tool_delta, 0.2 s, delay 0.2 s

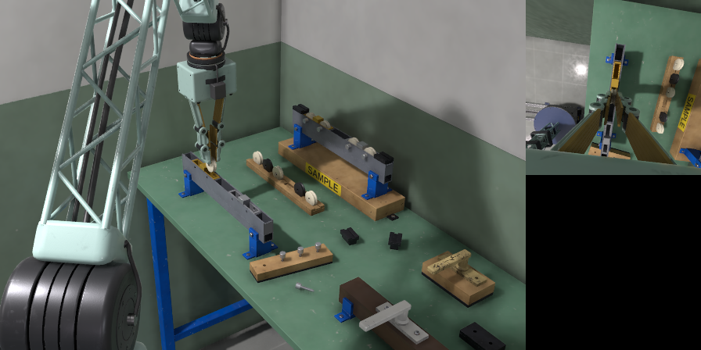R -132 823 1529, 0 100 0, 83 0 55, 12. Base. Camera 991, 0 50 86, 100 0 0

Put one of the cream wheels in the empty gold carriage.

R500500509499500500496 B500500500
